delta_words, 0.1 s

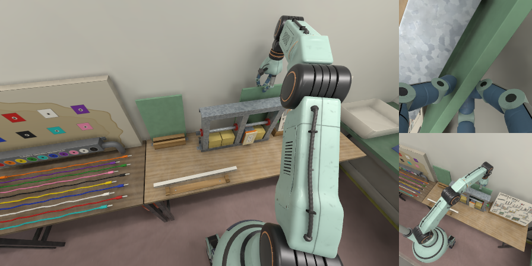R 321 403 638, -1 100 4, -21 -5 98, 5, tips 0 -18 146, 5 4 146, -5 4 146. Base. Head -12 50. Camera 759, 0 77 64, 100 0 0

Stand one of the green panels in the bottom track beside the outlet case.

R up 2 near 1 tipaway 0 open 31t500531481i466479465m532480467 B500500500
